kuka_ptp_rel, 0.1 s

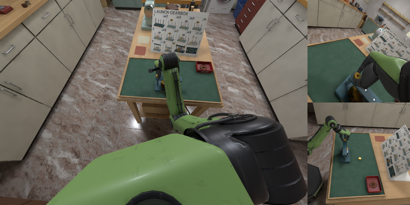R joints 20 3 117 -100 4, 536 -174 131, 0 0 -100, 100 -7 0, 9, tips 15 30 124, 15 64 125, 7 45 63, -10 42 56. Torso joints 685. Base. Camera 110 -18 639, 43 -13 -89, -29 -96 0

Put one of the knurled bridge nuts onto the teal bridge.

PTP_REL {A1 -0.71, A2 0.25, A3 0.60, A4 0.63, A5 4.58}
GRIP(0.0)
SET_thumb({thumb_x 0.5, thumb_y 4.0, thumb_z -1.0})
SET_index({index_x 0.9, index_y -3.1, index_z -1.4})
SET_ring({ring_x 0.0, ring_y 1.0, ring_z 0.1})
